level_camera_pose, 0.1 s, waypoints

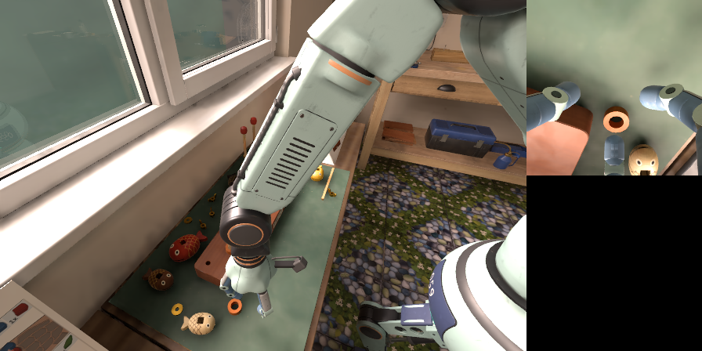R -25 517 241, 1 100 1, -50 1 -86, 53, tips 0 -40 147, 28 16 147, -28 16 147. Base. Camera 592, -1 63 78, 100 1 0
R494629310501600501450501414053t500500500i500500500m500500500 B500500500

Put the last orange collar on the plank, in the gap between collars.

R492629310501600500444501417047t500507500i496498499m503498499
